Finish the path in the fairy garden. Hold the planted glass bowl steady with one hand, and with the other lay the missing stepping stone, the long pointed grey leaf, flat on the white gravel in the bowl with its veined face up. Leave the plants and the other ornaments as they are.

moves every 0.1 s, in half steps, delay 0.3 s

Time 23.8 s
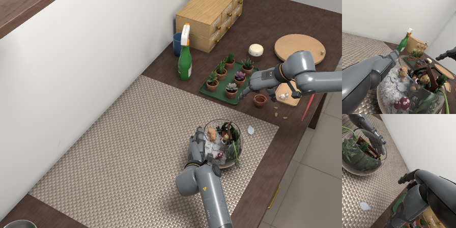C546 R570757521500597526401496515071t517487622i529605624m506544575r487540567e682730506 L531778484574542552558500418007t558397574i532370610m506376621r481382617e543767355

hold
hold
hold
hold
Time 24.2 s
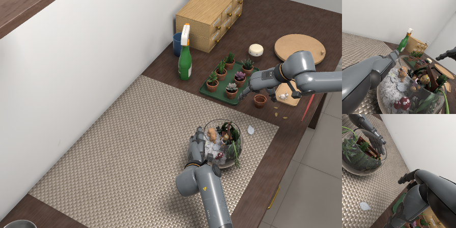C546 R570757521500596526401496515071t517487622i529605624m506544575r487540567e682730506 L531778484574542552558500418007t558397574i532370610m506376621r481382617e543767355

hold
hold
hold
hold
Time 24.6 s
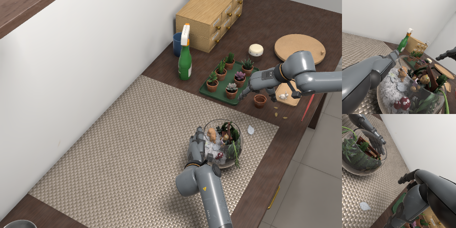C546 R570757521500597526401496515071t517487622i529605624m506544575r487540567e682730506 L531778484574542552558500418007t558397574i532370610m506376621r481382617e543767355

hold
hold
hold
hold
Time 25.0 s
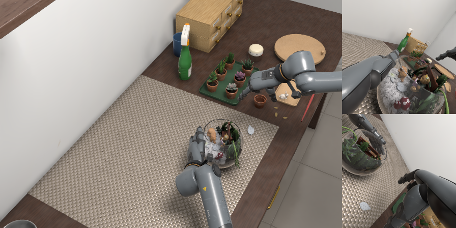C546 R570757521500597526401496515071t517487622i529605624m506544575r487540567e682730506 L531778484574542552558500418007t558397574i532370610m506376621r481382617e543767355

hold
hold
hold
hold
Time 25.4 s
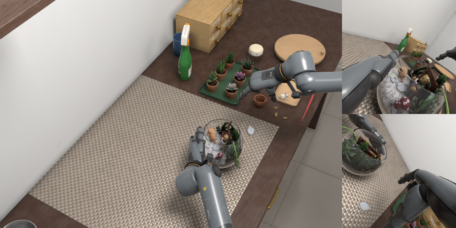C546 R570757521500596526401496515071t517487622i529605624m506544575r487540567e682730506 L531778484574542552558500418007t558397574i532370610m506376621r481382617e543767355

hold
hold
hold
hold
